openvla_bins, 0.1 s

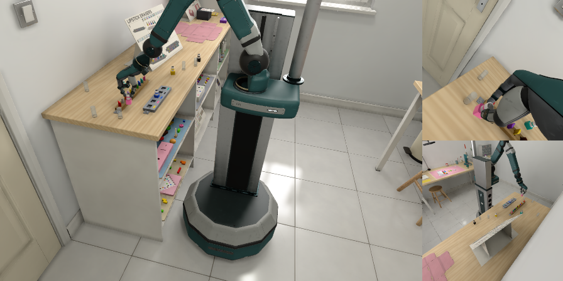R -356 -198 1218, -8 79 60, -99 -13 4, 5, tips 15 32 124, 16 60 125, 7 45 66. Base. Camera 1526, 6 -78 -62

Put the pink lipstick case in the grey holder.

140 120 140 127 135 133 0 128 128 128 128 128 128 128 128 128 128 128 128
